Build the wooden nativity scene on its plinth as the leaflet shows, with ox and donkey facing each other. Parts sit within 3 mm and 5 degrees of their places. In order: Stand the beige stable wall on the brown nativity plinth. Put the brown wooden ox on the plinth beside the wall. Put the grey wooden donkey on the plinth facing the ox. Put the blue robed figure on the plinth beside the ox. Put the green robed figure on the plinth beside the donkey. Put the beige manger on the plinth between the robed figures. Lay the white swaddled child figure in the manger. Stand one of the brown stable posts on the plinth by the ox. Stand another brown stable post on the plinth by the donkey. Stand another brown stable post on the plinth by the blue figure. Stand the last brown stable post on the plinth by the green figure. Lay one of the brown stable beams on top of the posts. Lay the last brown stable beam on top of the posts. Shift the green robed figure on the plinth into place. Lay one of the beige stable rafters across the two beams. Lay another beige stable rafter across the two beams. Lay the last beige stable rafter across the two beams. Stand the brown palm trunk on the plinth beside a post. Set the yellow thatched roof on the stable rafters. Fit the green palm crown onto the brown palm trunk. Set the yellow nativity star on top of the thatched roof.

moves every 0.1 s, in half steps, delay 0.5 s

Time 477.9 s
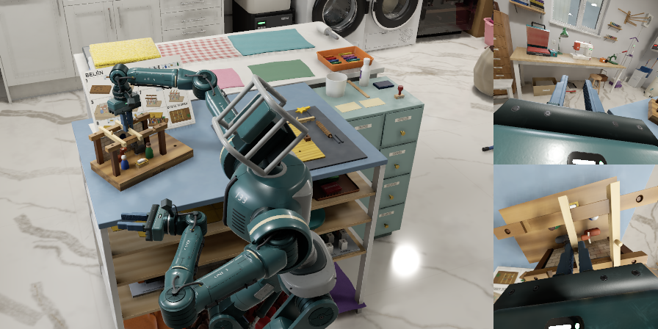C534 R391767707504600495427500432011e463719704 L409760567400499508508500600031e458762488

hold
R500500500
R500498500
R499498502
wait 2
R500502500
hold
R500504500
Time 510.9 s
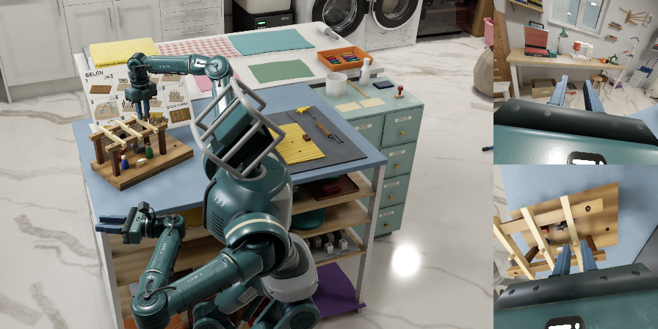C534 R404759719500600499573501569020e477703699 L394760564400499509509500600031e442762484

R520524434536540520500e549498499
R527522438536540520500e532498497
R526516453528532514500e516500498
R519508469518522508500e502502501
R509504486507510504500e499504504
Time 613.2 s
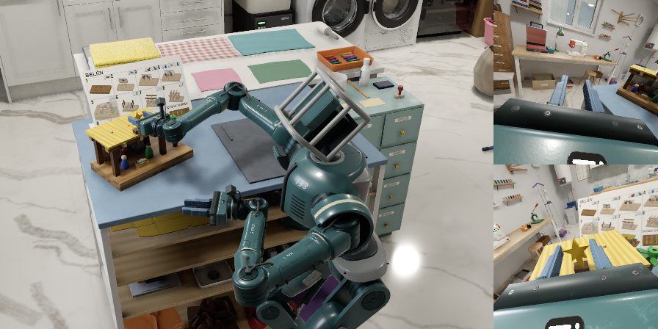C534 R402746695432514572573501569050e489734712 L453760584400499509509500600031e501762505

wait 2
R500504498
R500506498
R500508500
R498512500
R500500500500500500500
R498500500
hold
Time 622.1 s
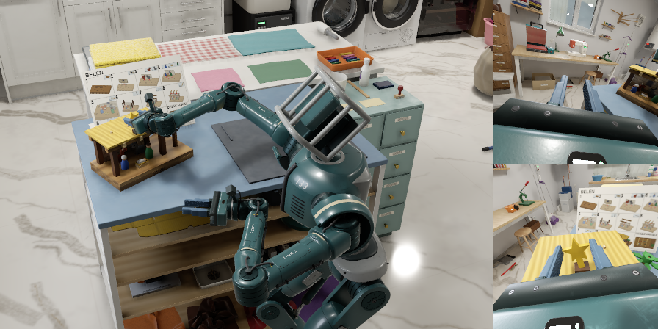C534 R398747695436526572572486568050e487733709 L453760584400499509509500600031e501762505

hold
hold
hold
hold
R500500500
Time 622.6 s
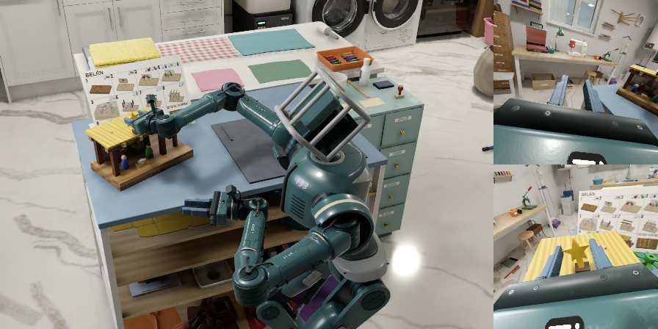C534 R398747695435523572572487569050e487733709 L453760584400499509509500600031e501762505

hold
R500498500
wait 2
R502498501
R502500501
hold
R500504502
hold
R500504500
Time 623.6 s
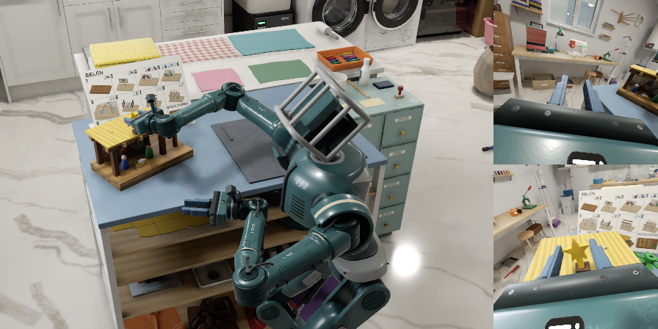C534 R398746695435524572571488569050e487733709 L453760584400499509509500600031e501762505

R500506500
hold
R500500500
hold
hold
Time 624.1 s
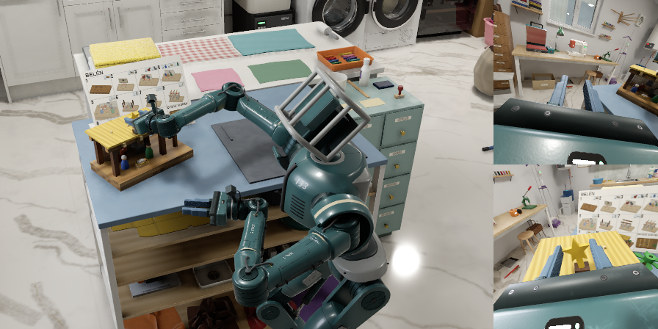C534 R399747695435524572571488569050e487733710 L453760584400499509509500600031e501762505

hold
hold
hold
hold
hold
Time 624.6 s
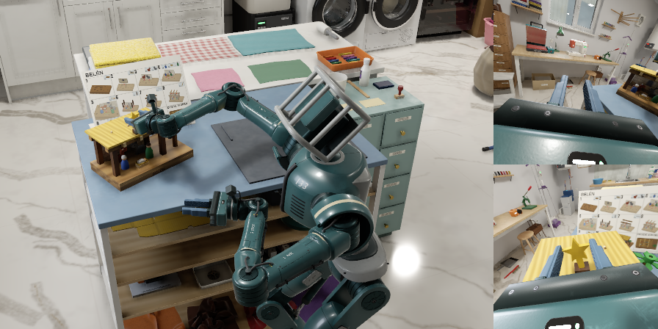C534 R399747695435524572572488569050e487733710 L453760584400499509509500600031e501762505

hold
hold
R498500500
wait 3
R498500500
R498502500
R500504500
hold
R500506502
R500500500
hold
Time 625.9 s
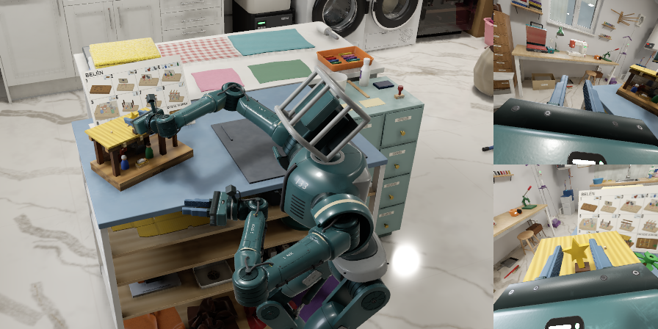C534 R398747695435524572572488569050e487733709 L453760584400499509509500600031e501762505

hold
hold
hold
hold
hold
hold
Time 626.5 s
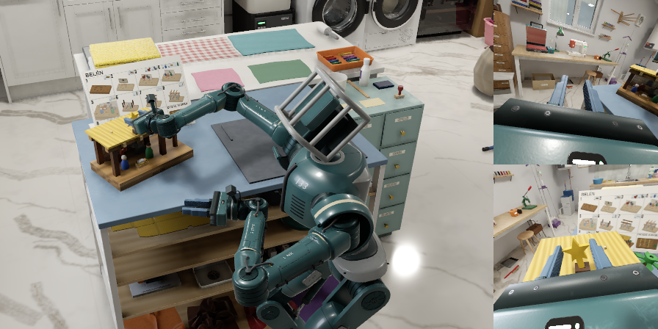C534 R398747695435524572571488569050e487733710 L453760584400499509509500600031e501762505

R500498500
R500498502
hold
R500500502
R500500502
hold
R500502502
R500504500
R500504500
R500504500
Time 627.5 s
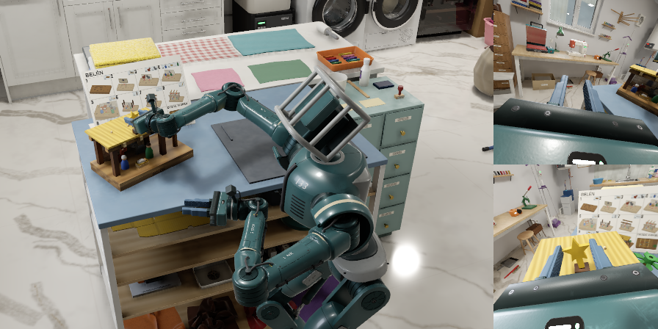C534 R398746696435524572571488569050e487733710 L453760584400499509509500600031e501762505

R500506500
R500500500
hold
hold
hold
hold
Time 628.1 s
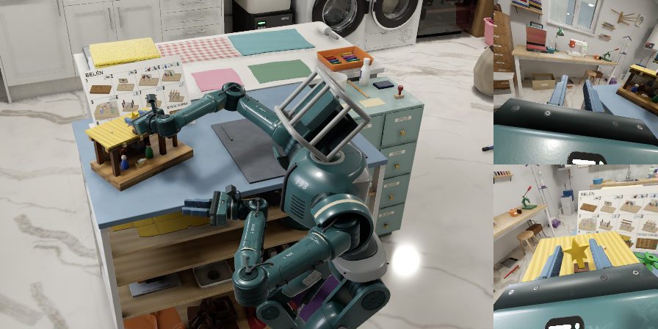C534 R399747696435523572572488569050e487734710 L453760584400499509509500600031e501762505

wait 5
R500500498
hold
hold
R498500500
R498500499
hold
R500502500
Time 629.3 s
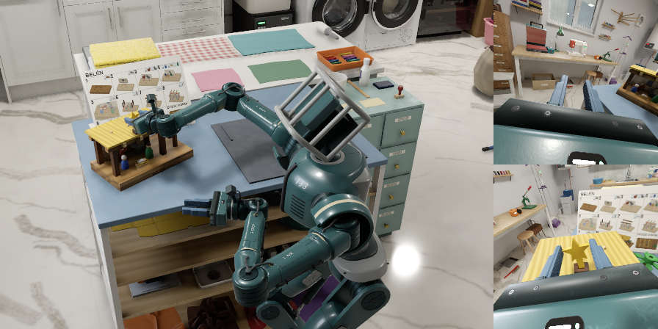C534 R399747696435524572571488569050e487734710 L453760584400499509509500600031e501762505

R500504500
R500504500
R500504500
hold
hold
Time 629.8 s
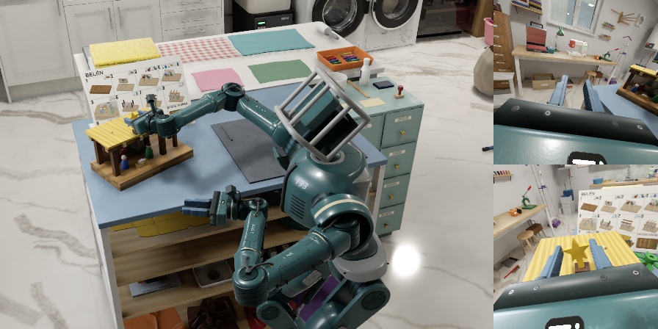C534 R398747696435524572572488569050e487734710 L453760584400499509509500600031e501762505

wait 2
R502500500499500502500
R502500500499500506500
R504500499502500508500
R504500499502500508500
R504500499500500508500
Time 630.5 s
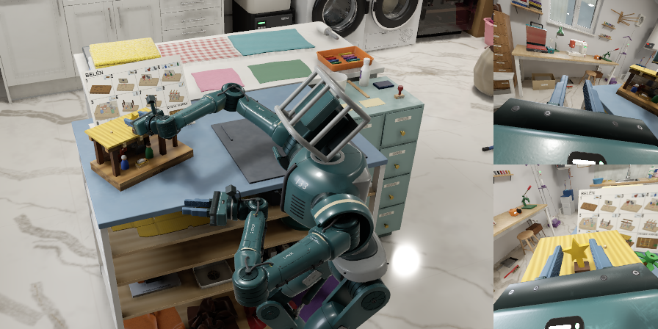C534 R398748696435524572572488569050e487734710 L453760584400499509509500600031e501762505

R504500499500500508500
R504500499500500508500
R504500499502502508500e502492500
R504500499502502508500e501486496
R504500499500500508500e502492500
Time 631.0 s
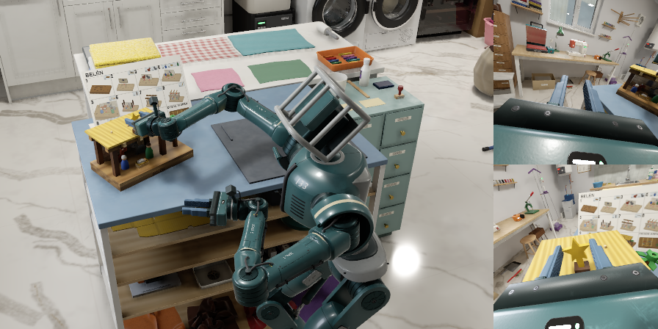C534 R399748695433519572572492569050e488735711 L453760584400499509509500600031e501762505

R504502499499500506500e502498501
R504502499501500506500
R502500500502500508500
R502500500500500508500
R504502499499500506500
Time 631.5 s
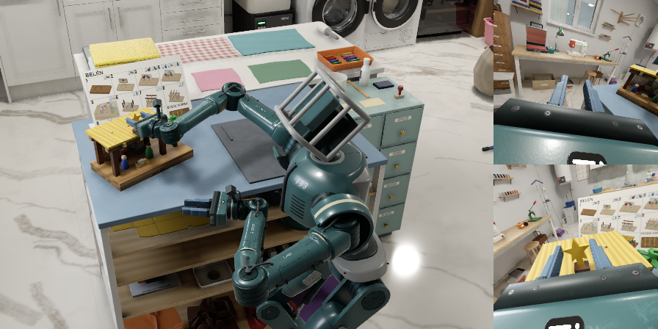C534 R400748695433513573573497568050e488734711 L453760584400499509509500600031e501762505

R504504499501500504500
R502506500
R500506500
R500506500
R500506500
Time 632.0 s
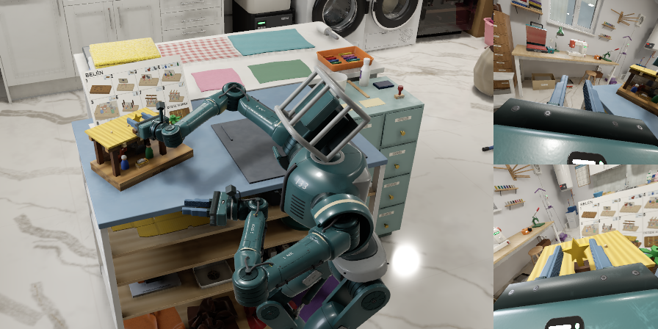C534 R401748695432508573573502568050e488734711 L453760584400499509509500600031e501762505

R500506500
R500506500
R500506500
R500504500
hold
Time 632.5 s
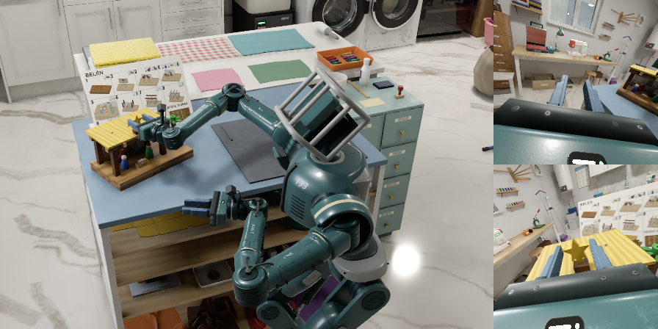C534 R401749695432507573573502568050e488735711 L453760584400499509509500600031e501762505

hold
R500506500500500500510
R500506500500500500509
hold
R500498500
hold
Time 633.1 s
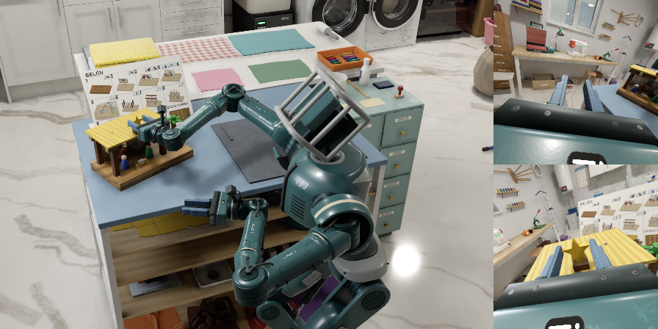C534 R401750695432507573573503568050e488735711 L453760584400499509509500600031e501762505

hold
R505500495
R511498487
R520498479e498486492
R526496471500500500540e500476490
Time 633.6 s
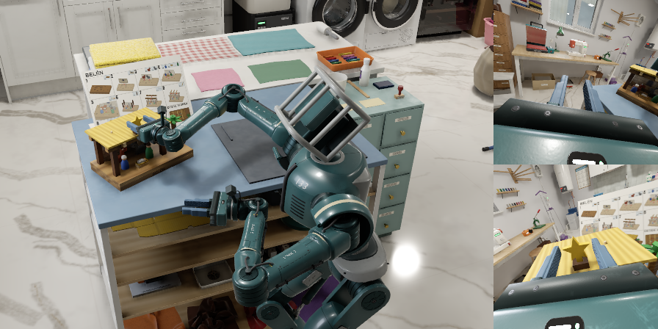C534 R401751695432507573573503568059e488736711 L453760584400499509509500600031e501762505

R534492470500500500540e500480492
R543490474500500500540e503484497
R553482480500500500540e513474503
R562474486e520472508
R569470488e524478513
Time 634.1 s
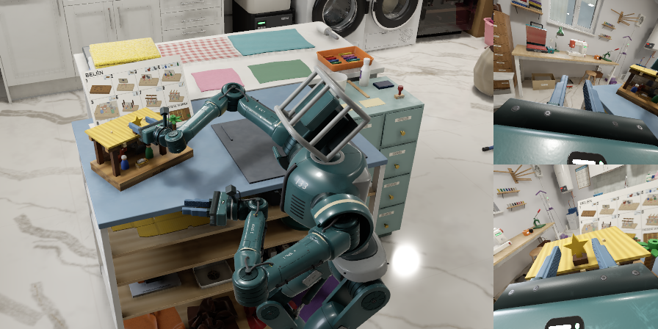C534 R404751692432507573573503568059e488734711 L453760584400499509509500600031e501762505

R570470490e525476513
R568468490e533448501
R562470492e539428491
R548476495e532440488
R533486499498502499500e523464493
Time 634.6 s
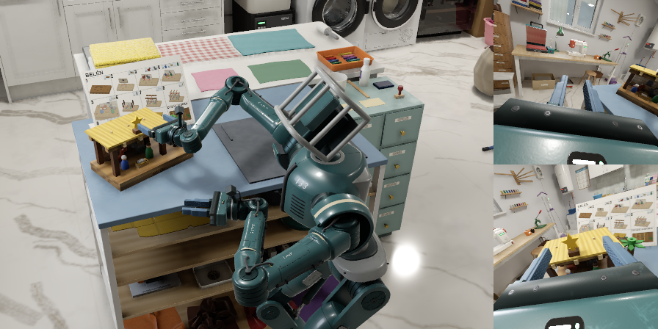C534 R421745685431507572573503569107e492727712 L453760584400499509509500600031e501762505

R514496499e511482495
R504498499
hold
hold
hold
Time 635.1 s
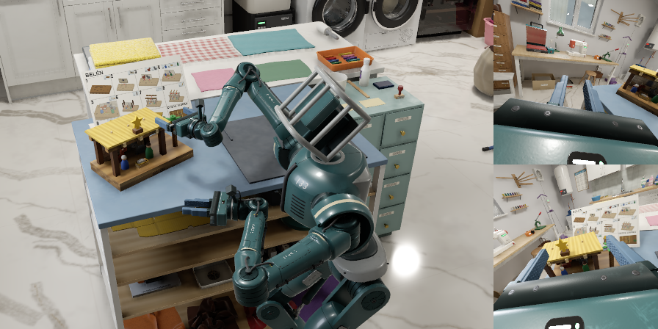C534 R435738684431507572573503569110e499715711 L453760584400499509509500600031e501762505

hold
hold
hold
hold
hold
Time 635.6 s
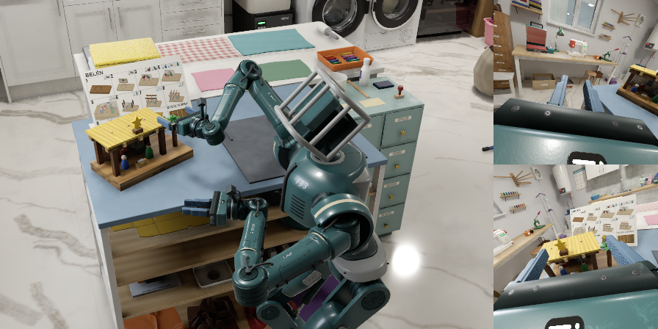C534 R436738684432508573573503568110e501713711 L453760584400499509509500600031e501762505

hold
hold
hold
hold
hold
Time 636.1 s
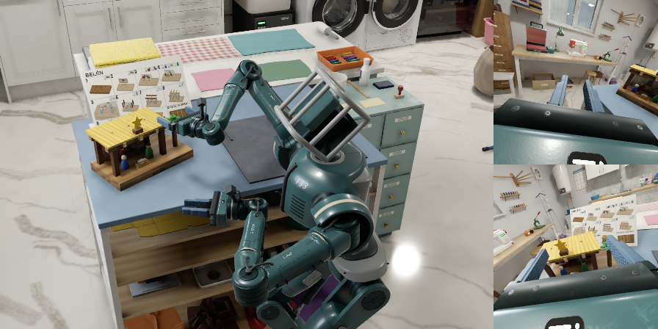C534 R436738684432508573573503568110e501713711 L453760584400499509509500600031e501762505

done
